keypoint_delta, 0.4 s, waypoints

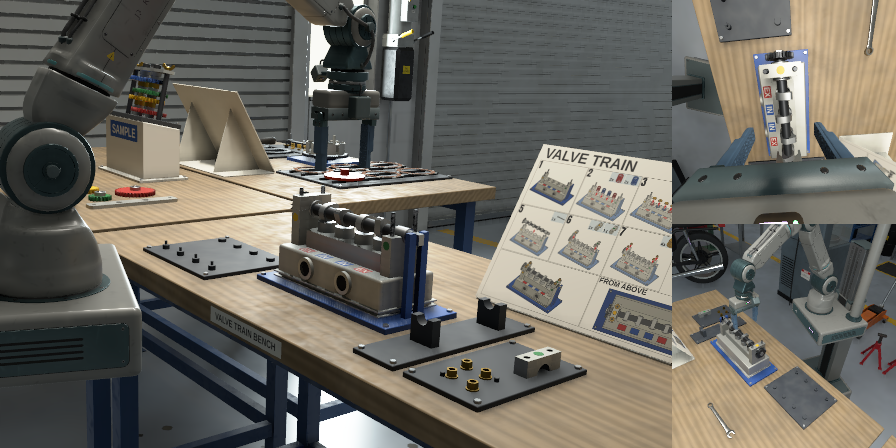R 21 195 1401, 0 100 0, 78 0 62, 84. Base. Camera 1244, 1 21 98, 100 -4 0

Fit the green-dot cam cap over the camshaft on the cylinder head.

R586524387500500500501500500 B500500500
